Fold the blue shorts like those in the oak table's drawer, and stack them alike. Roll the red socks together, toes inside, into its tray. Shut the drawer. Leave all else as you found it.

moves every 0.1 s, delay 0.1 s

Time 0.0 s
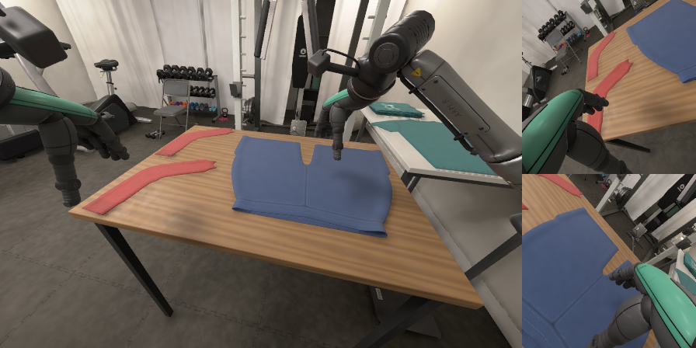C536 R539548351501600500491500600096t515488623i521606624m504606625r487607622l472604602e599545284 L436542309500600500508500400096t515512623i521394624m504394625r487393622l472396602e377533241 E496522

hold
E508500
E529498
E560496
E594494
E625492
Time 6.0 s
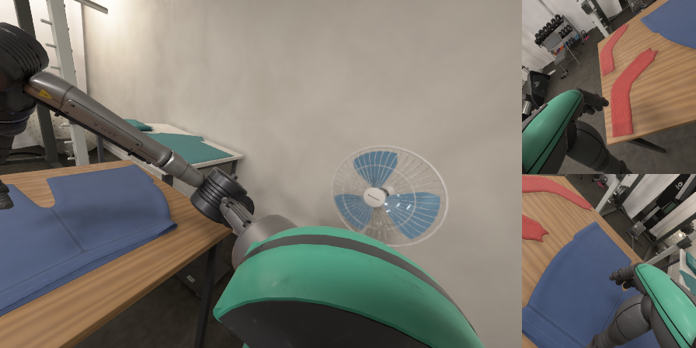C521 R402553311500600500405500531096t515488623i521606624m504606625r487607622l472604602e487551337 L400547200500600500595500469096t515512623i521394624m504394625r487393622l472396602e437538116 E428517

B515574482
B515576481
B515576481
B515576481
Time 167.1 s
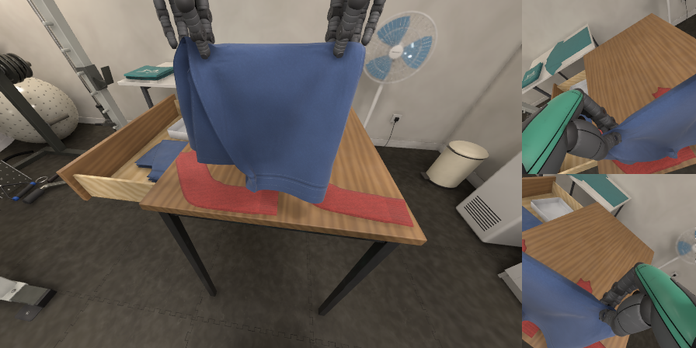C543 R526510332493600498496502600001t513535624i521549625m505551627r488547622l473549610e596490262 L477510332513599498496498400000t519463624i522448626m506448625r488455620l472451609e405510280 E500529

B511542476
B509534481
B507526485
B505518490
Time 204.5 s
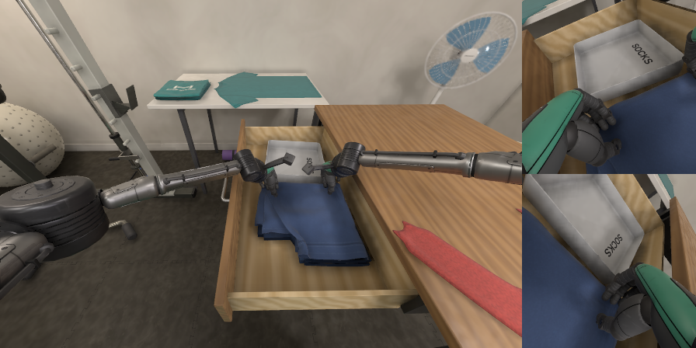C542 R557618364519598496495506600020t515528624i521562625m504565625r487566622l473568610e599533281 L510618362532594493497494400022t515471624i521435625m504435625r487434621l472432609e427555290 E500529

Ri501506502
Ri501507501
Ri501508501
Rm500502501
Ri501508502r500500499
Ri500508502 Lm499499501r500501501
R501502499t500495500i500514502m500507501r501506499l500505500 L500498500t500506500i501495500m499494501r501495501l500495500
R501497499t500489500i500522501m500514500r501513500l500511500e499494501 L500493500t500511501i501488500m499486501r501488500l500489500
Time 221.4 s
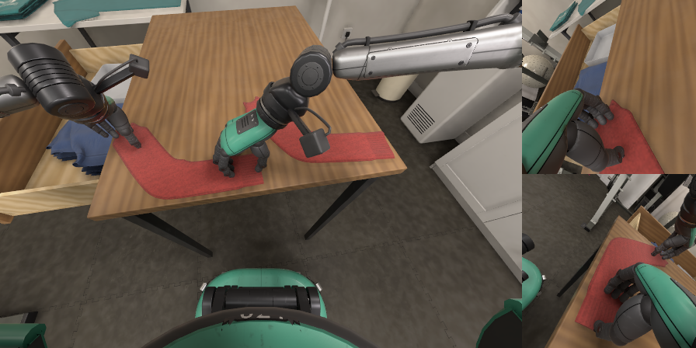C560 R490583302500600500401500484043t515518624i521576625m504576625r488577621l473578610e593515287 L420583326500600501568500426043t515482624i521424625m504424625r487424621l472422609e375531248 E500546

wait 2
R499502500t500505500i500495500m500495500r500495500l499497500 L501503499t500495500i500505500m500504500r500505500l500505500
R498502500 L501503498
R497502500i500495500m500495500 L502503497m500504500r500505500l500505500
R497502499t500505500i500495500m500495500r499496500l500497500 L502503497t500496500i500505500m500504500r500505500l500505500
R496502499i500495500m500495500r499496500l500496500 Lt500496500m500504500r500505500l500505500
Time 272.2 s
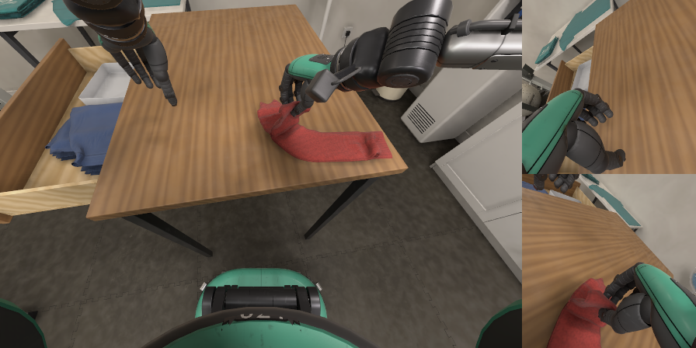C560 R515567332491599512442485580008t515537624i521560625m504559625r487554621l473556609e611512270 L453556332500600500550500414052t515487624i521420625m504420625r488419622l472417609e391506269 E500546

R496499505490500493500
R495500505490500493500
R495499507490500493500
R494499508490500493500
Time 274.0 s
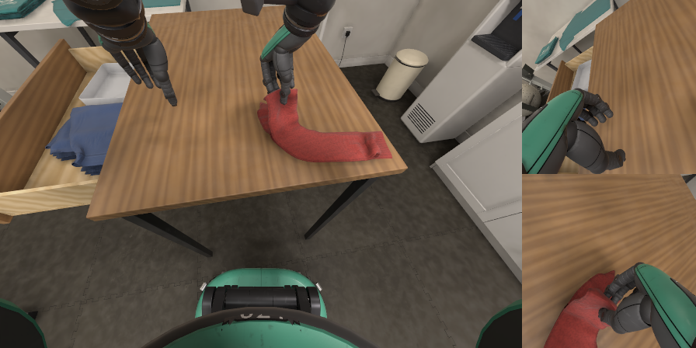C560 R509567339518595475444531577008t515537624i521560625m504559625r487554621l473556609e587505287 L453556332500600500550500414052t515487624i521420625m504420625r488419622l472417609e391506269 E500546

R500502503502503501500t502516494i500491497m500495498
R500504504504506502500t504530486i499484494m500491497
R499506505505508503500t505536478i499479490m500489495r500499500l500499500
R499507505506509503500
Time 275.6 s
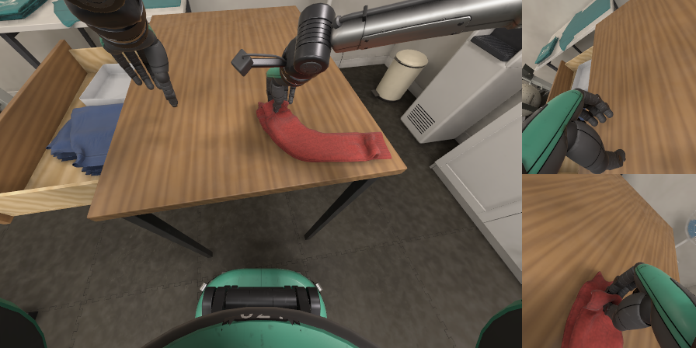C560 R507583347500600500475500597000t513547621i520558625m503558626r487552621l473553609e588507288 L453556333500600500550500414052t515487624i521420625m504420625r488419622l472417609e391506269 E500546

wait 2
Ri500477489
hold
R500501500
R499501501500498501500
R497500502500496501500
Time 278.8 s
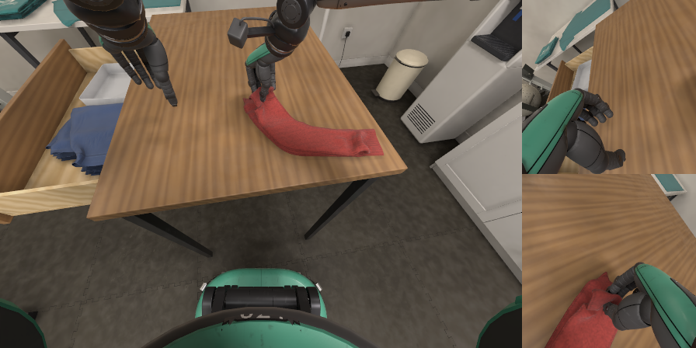C560 R499575351510598486442517580000t513548621i519559625m504559626r487552621l473553609e579507292 L453556332500600500550500414052t515487624i521420625m504420625r488419622l472417609e391506269 E500546

R500494498497500498500
hold
hold
hold
hold
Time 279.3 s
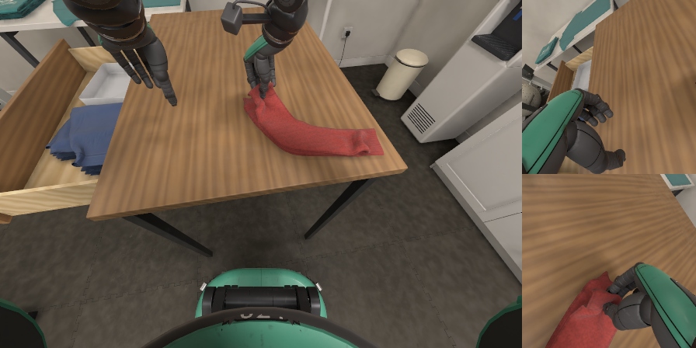C560 R499574350512598484442520579000t513548621i519559625m504559626r487552621l473554609e578506292 L453556332500600500550500414052t515487624i521420625m504420625r488419622l472417609e391506269 E500546

Rt507526484i500480491m501489494r500502501l499502500
R499499500t504504497i501495497m501501498r500510501l499508501
Rt502477503i502513500m501514499r500521501l499520501
Rt503467504i503519500m501517499r500524500l500523500
R500500500t502466503i501520500m500518500r501516499
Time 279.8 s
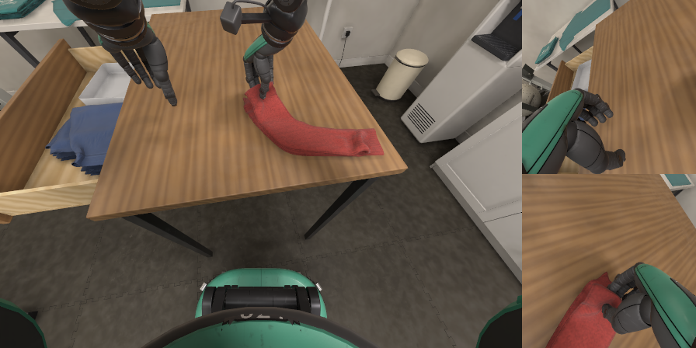C560 R498574350512598484442520579024t515530624i521569625m504570625r487571623l472572611e577506292 L453556332500600500550500414052t515487624i521420625m504420625r488419622l472417609e391506269 E500546

Rt500483501i501510500m500509500r501508499l501509499
Rt500496500i500502500m500503500
Rr500501500
hold
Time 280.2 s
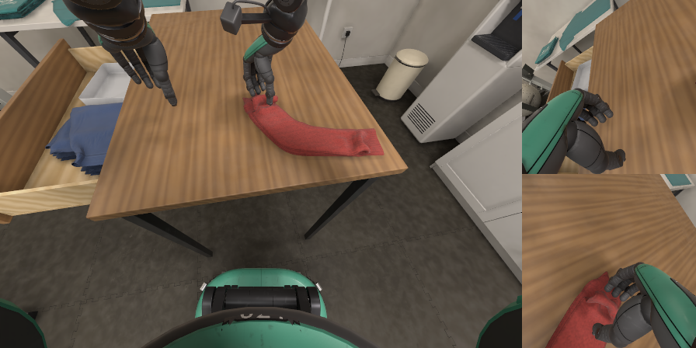C560 R498574350512598484442520579049t515514624i521579625m504579625r488579622l473580610e577506292 L453556332500600500550500414052t515487624i521420625m504420625r488419622l472417609e391506269 E500546

hold
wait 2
R500499501
hold
R499500501
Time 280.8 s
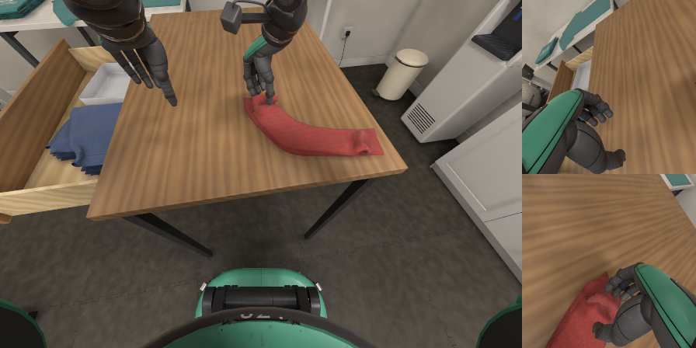C560 R498574351512598484442520579048t515515624i521579625m504579625r488579622l473580610e577506292 L453556332500600500550500414052t515487624i521420625m504420625r488419622l472417609e391506269 E500546

hold
hold
R499499501
R499498501
R499496501
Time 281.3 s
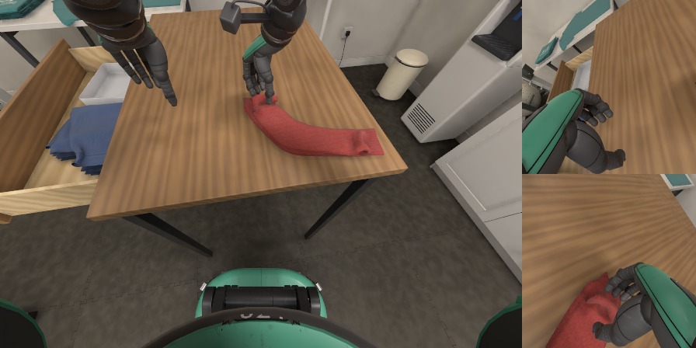C560 R498574351512598483442521579048t515515624i521579625m504579625r488579622l473580610e576507292 L453556332500600500550500414052t515487624i521420625m504420625r488419622l472417609e391506269 E500546

R500495500
R500495500
R500495500
R499494501
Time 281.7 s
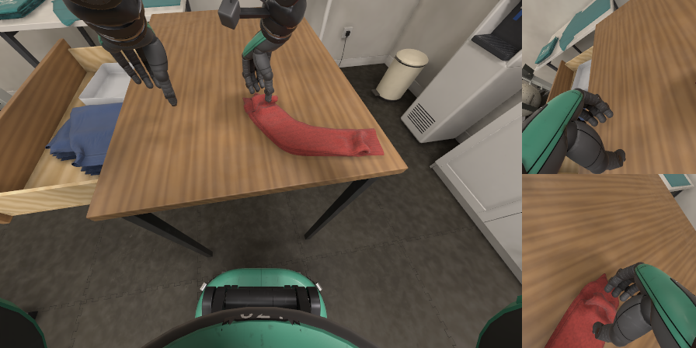C560 R498572351512598484442520579048t515515624i521579625m504579625r488579622l473580610e576506292 L453556332500600500550500414052t515487624i521420625m504420625r488419622l472417609e391506269 E500546

R499494501
R499495501
R500495500
R500495500
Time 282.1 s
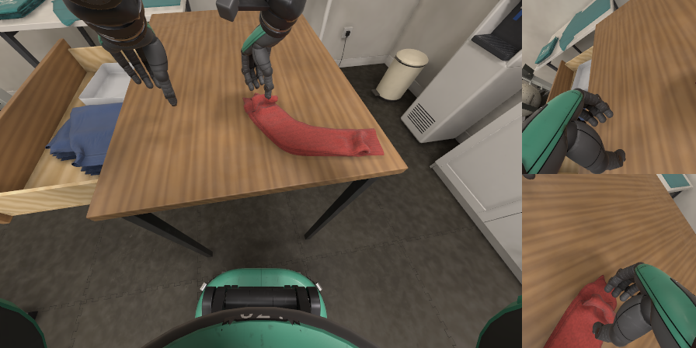C560 R497570352512598484442521579048t515515624i521579625m504579625r488579622l473580610e576506292 L453556332500600500550500414052t515487624i521420625m504420625r488419622l472417609e391506269 E500546

R499495501
R499494501
hold
hold
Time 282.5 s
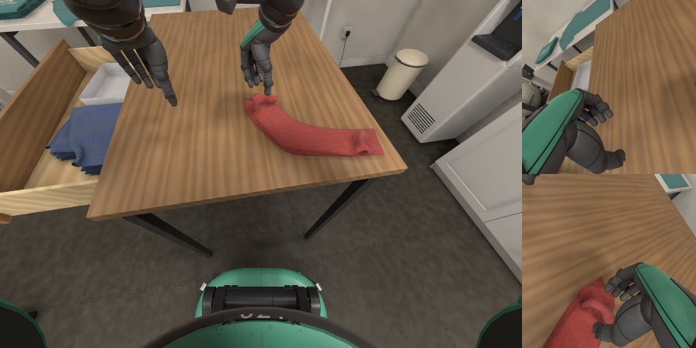C560 R497568352512598484443520579048t515515624i521579625m504579625r488579622l473580610e576505292 L453556332500600500550500414052t515487624i521420625m504420625r488419622l472417609e391506269 E500546

R500499500
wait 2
Lt501500500
Lt516492501i501489500m500495501r500499500
Lt541472494i502472496m499480502r499488500l499496500
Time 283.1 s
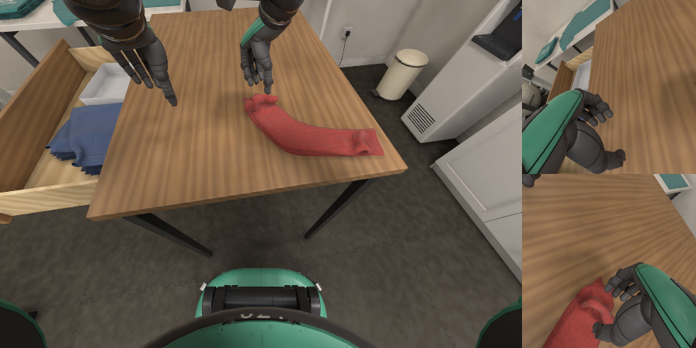C560 R497568352512598484443521579048t515515624i521579625m504579625r488579622l473580610e576505292 L453556332500600500550500414052t519485625i521417625m504419625r488419622l472417609e391506269 E500546

Lt552450478i504451483m500457497r498472498l496487497
Lt537435461i504454477m500440482r496456489l491472487
Lt500434454i503472482m501455480r496452477l490467479
Li502488490m500477485r497471484l493478484
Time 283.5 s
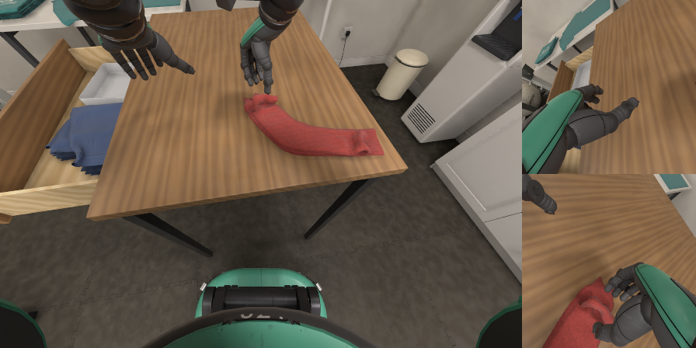C560 R497568352512598484443521579048t515515624i521579625m504579625r488579622l473580610e576505292 L453556332500600500550500414034t568408582i526363604m504356610r483366607l462385593e391506269 E500546

Lt489482486i501493493m500490491r499487490l497490491
Lt496499501i497506506m500502502r500496497l498495494
Lt499515510i491536524m499537518r501521513l499504503
Lt489529514i491570528m500587507r504568515l505540517
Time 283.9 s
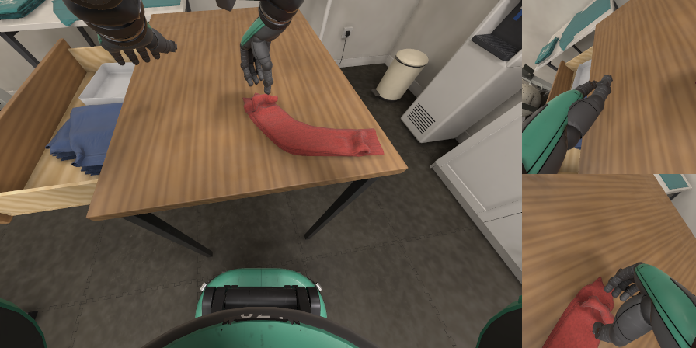C560 R497568352512598484443521579048t515515624i521579625m504579625r488579622l473580610e576505292 L453556332500600500550500414021t558402580i522371611m504362615r483364606l460380588e391506269 E500546

Lt476541507i495579514m502593469r506595482l514575500
Lt468543495i499553502m503562453r506571453l516571468
Lt475530493i500524497m502520465r503531454
Lt486516496l505508473
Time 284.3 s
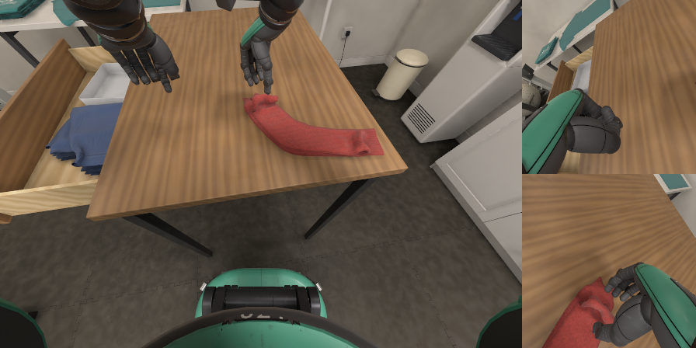C560 R497568352512598484443521579048t515515624i521579625m504579625r488579622l473580610e576505292 L453556332500600500550500414000t525453582i516447626m506456579r490460572l476462567e391506269 E500546

Lt495503497m500501494r500501493l503500493
Rt500503500i500497500m500498500r500497500l500499500 L500500500500501500500t498502499i501504499m500500496r500500496l501500495
R500500501t500509500i500492500m500492500r500491500l500494500 L500500499501503501500r500500497l501500497
R499500502t500504500i500498500m500499500r500495500 L501500499502505501500
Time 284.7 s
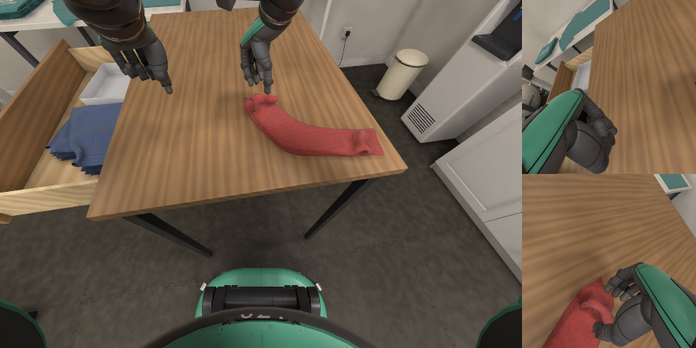C560 R497568352512598484443520579042t515518625i521575625m504576625r488575622l473579610e575505292 L453556332500600501549501413000t521455581i517451625m506456575r490460567l478462560e390506269 E500546

R498500504501500501500t501517496i500492498m500496499r500496500l500494499 L502500498504508501500
R497500506t500502500i500496500m500497500r500497500l500500499 L502500498506511501500
R497501508502500501500t499502500r500496500l500496500 L503501497507513501500
R497502509502500501500i500498501m500496501 L504501497508515501500
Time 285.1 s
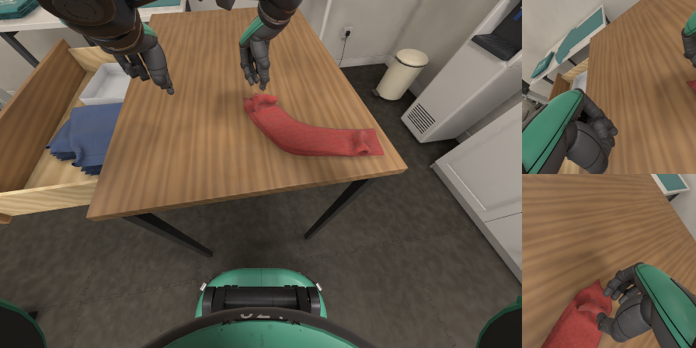C560 R496568355511598485442519579030t515526624i521570625m504571625r488570622l473574609e574506293 L453556332499600508536508407000t521456581i517452625m506456574r490460566l478461560e387508265 E500546

R497503509502500502500t500504500i500498500m500499500 L505503497508516501500
R497503508503500502500t502520494i500490497m500495498e496501502 L506503497508517501500
R497504507503500502500t500502500i500498500m500498500e497500501 L507504497509518501500
R498504506t499494502i500502501 L508504497509518501500
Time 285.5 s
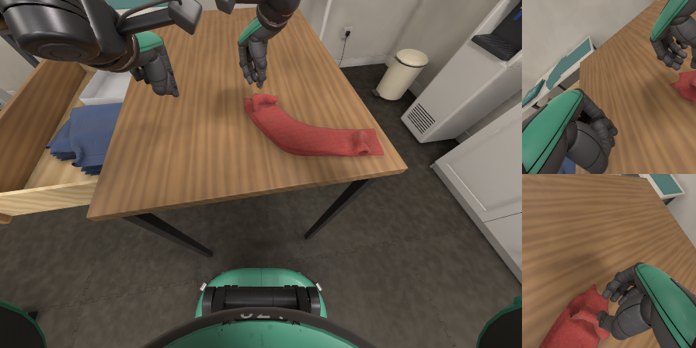C560 R495570358509599488442515580013t516537621i521563624m504567624r488568622l473570609e573507294 L456557331500598520513520403000t521456581i517452625m506456574r490460566l478461560e382513260 E500546

R499505505502500501500 L508505497509518501500
R499505505503500502500t500494501 L509504498509518501500
R499506503503500502500 L509505498509517500500
R500506502502500502500 L509505498509517499500
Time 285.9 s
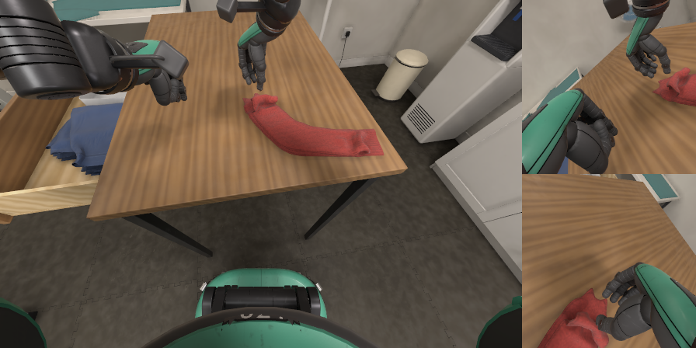C560 R494572360506599491441511580027t515526624i521567626m504568625r488568622l473570609e573509294 L460559331505595531489532406000t521456581i517452625m506456574r490460566l478461560e378518254 E500546

R500507501502500502500 L509506498509517497500
R500508501502500502500 L509507498509517495500
R499509501503500501500 L511509499508517494500
R500509501503500501500 L512509499509518494500
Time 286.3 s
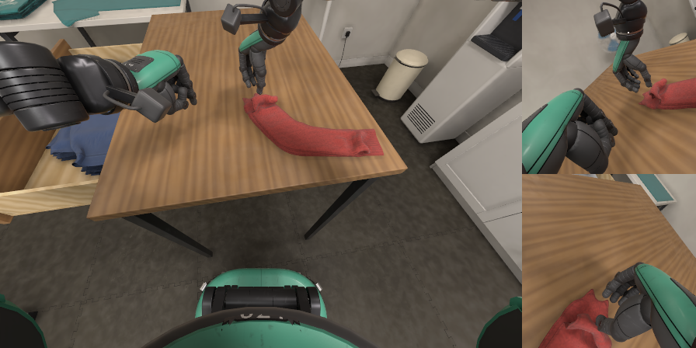C560 R494575361504600494441507581027t515525624i521567626m504568625r488568622l473570609e574510294 L464562331518590540469544416000t521456581i517452625m506456574r490460566l478461560e375524247 E500546

R500509500503500502500 L513510500509517494500
R501509499502500502500 L514511500509517494500
R502509499502500502500 L516512500508517494500
R502508498502500501500 L516513501508517494500
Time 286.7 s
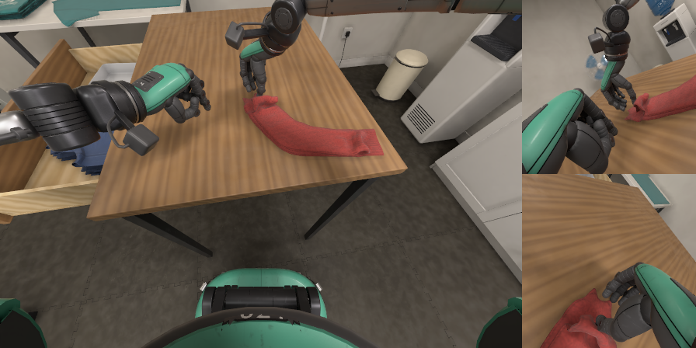C560 R494579361501600498441503581027t515525624i521567626m504568625r488568622l473570609e576512294 L470566331535582545455557431000t521456581i517452625m506456574r490460566l478461560e374528245 E500546

R502508497502500501500 L517513501508517494500
R502506496502500501500 L517513500508516494500
R502506497 L515511500507513495500
R502504498e501498499 L512508500505510496500
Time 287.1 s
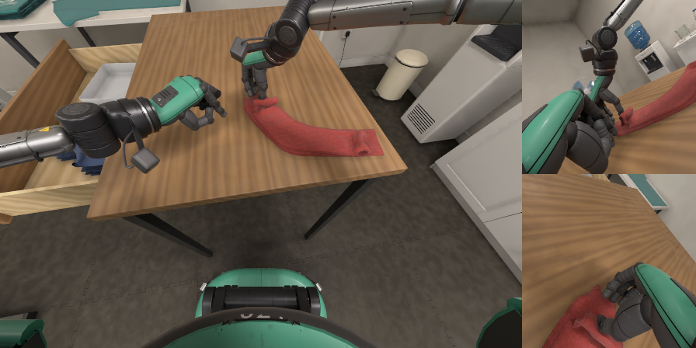C560 R495582360500600500441500581027t515525624i521567626m504568625r488568622l473570609e578512293 L477572332550575544446566449000t521456581i517452625m506456574r490460566l478461560e376535248 E500546

R501504498 L509506501504508497500
R501503498 L508505501504507497500
R501503498 L506505501503505498500
hold
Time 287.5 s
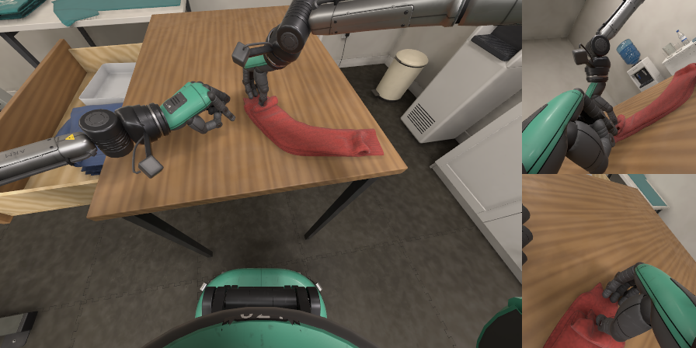C560 R495583359500600500441500581026t515527624i521567626m504568625r488568622l473570609e578512293 L481574332557571542443570458000t521456581i517452625m506456574r490460566l478461560e377544249 E500546

hold
hold
R501502499t500499501i500498500m500499500r500498500l499499500
R502502498t500503501i500495500m500495500r500495500l499495500
R503501497t500503500i500494500r500495500
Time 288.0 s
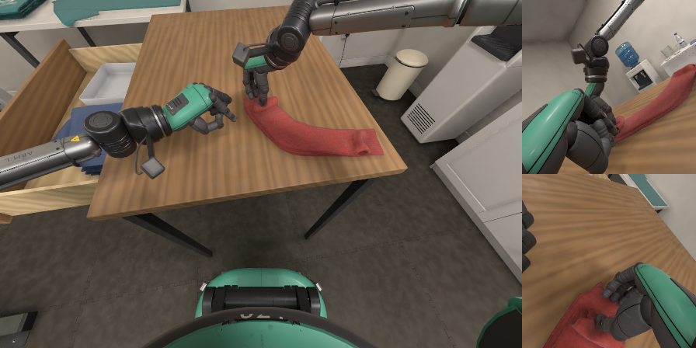C560 R495583359500600500441500581022t515529624i521566626m504566625r488566622l472569609e579512293 L481574332557571542443571458000t521456581i517452625m506456574r490460566l478461560e377545249 E500546

R503502497t500504500i500494500m500495500r500495500l500494500
R503502497t500504500i500494500m500495500r500495500l500494500
R502502497i500494500m500495500r500495500l500494500
R502502497t500503501i500494500m500495500r500494500l500494500
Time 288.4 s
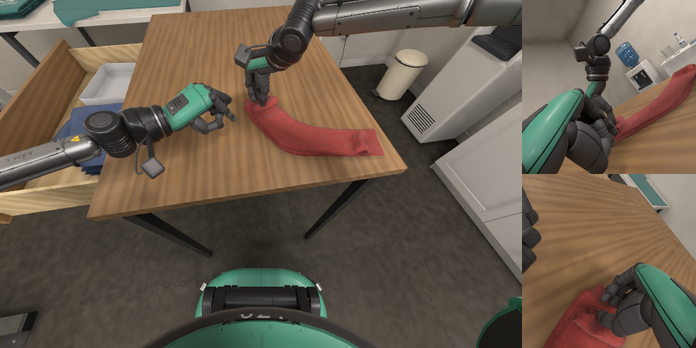C560 R496583358500600500441500581009t515535624i521558626m504560625r488560622l472561609e580511293 L481574332557571542443571458000t521456581i517452625m506456574r490460566l478461560e377545249 E500546

R502502497t500503501i500494500m500495500r500494500l500494500
R503502497t500503501i500494500m500495500r500494500l500494500
R503502497t500504500i500493499m500495500r500494500l500494500
Rt500505500i500493498m500494500r500494500l500494500
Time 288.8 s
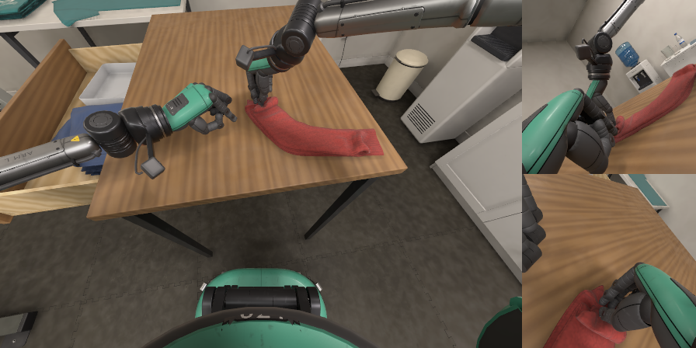C560 R497583357500600500441500581000t515539625i521553626m504554626r488552622l472553610e581511292 L481574332557571542443571458000t521456581i517452625m506456574r490460566l478461560e377545249 E500546

Rt500506500m500494500r500495499
Rt500503500i499496499m500494499
Rt502519493i498489496m500494497
Rt505535483i497481491m501490494r500499500
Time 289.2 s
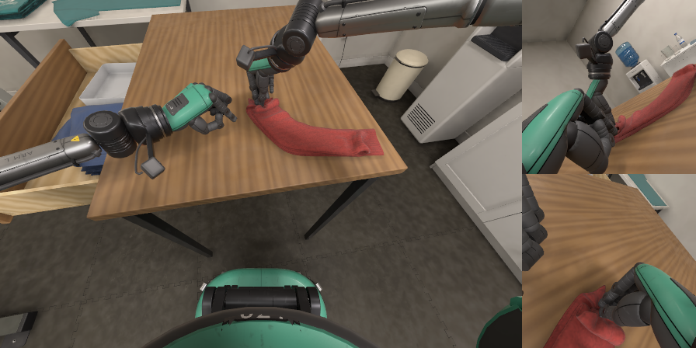C560 R497583356500600500441500580000t514542625i521549625m504551627r488548621l472549610e581511292 L481574332557571542443571458000t521456581i517452625m506456574r490460566l478461560e377545249 E500546

Rt507544473i497476487m501487492
Rt507542474
Rt508538476
hold
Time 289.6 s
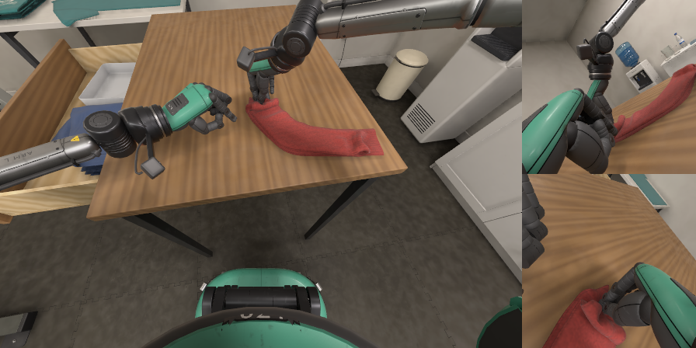C560 R497583357500600500441500581000t514547623i522549625m507550626r488547621l472549610e581511292 L481574332557571542443571458000t521456581i517452625m506456574r490460566l478461560e377545249 E500546

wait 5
R500497499502500501500
R501494498503500503500
R502490498505500504500
R503488497507501505500
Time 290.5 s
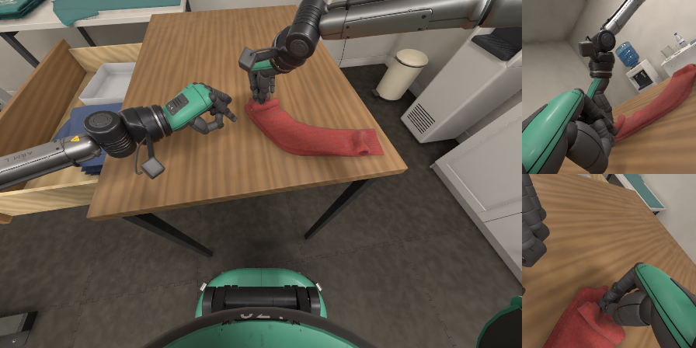C560 R497581356497600504441495581000t514547623i522549625m507550626r488547621l472549610e584510291 L481574332557571542443571458000t521456581i517452625m506456574r490460566l478461560e377545249 E500546

R504489495507501505500
R504491494507500505500
R504492495507500505500
R504493495507500505500e514500492
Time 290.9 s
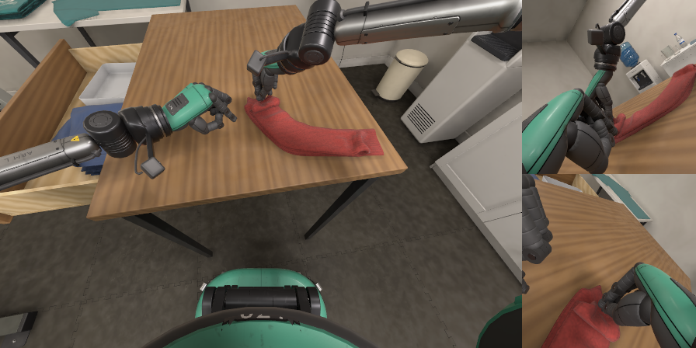C560 R499577355490599514442483580000t514547623i522549625m507550626r488547621l472549610e590510288 L481574332557571542443571458000t521456581i517452625m506456574r490460566l478461560e377545249 E500546

R504495494507500505500
R504495493507500505500
R504498494506500504500
R503498495504500503500
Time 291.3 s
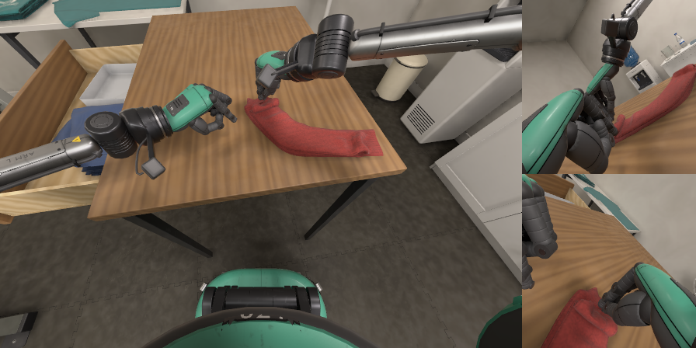C560 R500575353483596523444471578000t514547623i522549625m507550626r488547621l472549610e596512285 L481575332557571542443571458000t521456581i517452625m506456574r490460566l478461560e377545249 E500546

R502500497t501496501i500502501m497501500r500504500l500503500
R501499499501500501500t501495501m496501500
Rt501495500i500502501m497501500
Rt501500499i500501500
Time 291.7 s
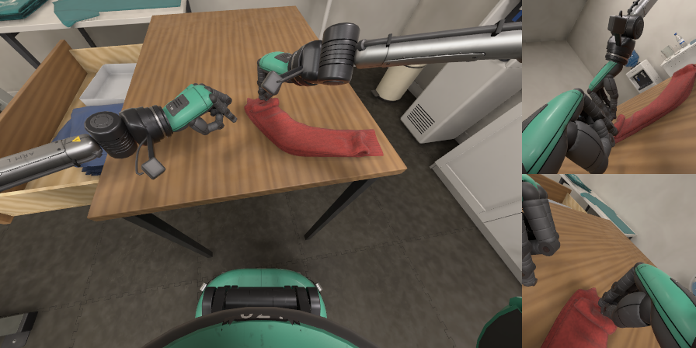C560 R500575352481595525444469577000t514542624i522551626m504551626r488551621l472552610e598514284 L481575332557571542443571458000t521456581i517452625m506456574r490460566l478461560e377545249 E500546

R500500500t502501499i501500500
Rt502504498i500498499m500499499
R500500500500500499500t502501500i499500500m500501500r500502501l500503500
R499500500499500499500t501490501i500510502m500510501r499510501l499509501
R498499500497500498500t501477501i500520501m499521500r500521501l499518501
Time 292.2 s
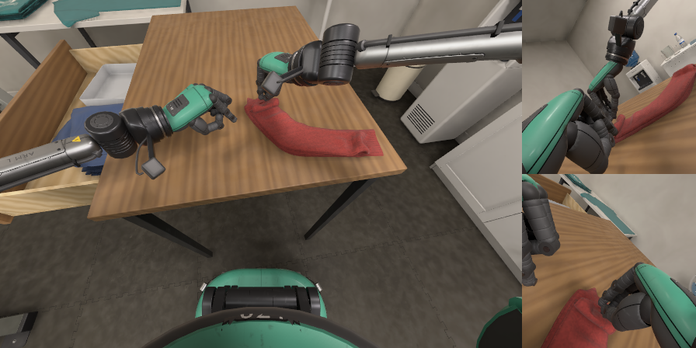C560 R500575352482595525444470577000t515541623i522554627m503554626r487554622l472556610e597513284 L481575332557571542443571458000t521456581i517452625m506456574r490460566l478461560e377545249 E500546

R498499501496500497500t501475500i500525500m500525500r500522500l501518500
R498499501495500496500t500483500i499517499m501515499l501513499
R498499501494500496500i499508499r500507499l501508499e488486504
R497499501494500496500i499501499l500506499
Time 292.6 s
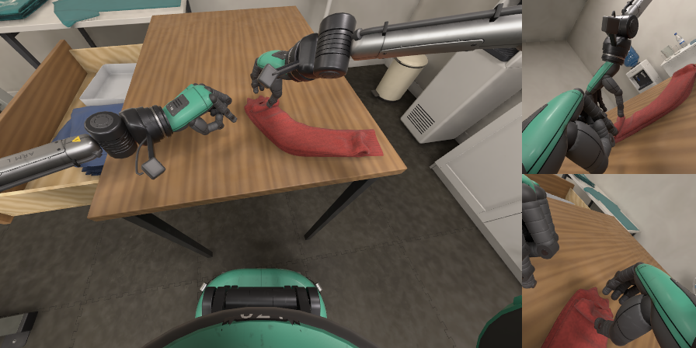C560 R500575352487598518443478579044t515517624i522577626m504576626r487576622l473575610e593509286 L481575332557571542443571458000t521456581i517452625m506456574r490460566l478461560e377545249 E500546

R497498502494500496500
R498499501494500496500
R497499501494500496500t500501500
R498499502494500496500e488494504
